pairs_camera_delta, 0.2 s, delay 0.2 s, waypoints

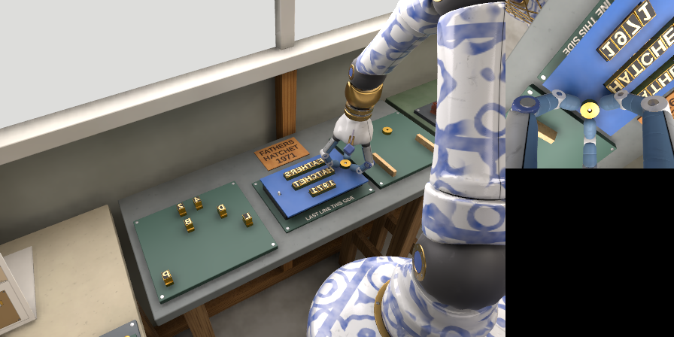R 230 -8 905, -2 75 66, -66 -51 56, 31, tips 0 -23 133, 20 12 133, -20 12 133. Base. Camera 665, -6 -72 -69

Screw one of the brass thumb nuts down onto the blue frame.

position x=+0 y=+1 z=+1 rotation rx=+1.1 ry=-40.7 rz=-36.1 grip=+1 thumb thumb_x=+0 thumb_y=+0 thumb_z=+0 index index_x=+0 index_y=+0 index_z=+0 middle middle_x=+0 middle_y=+0 middle_z=+0 | base forward=+0 left=+0 turn_left=+0.0
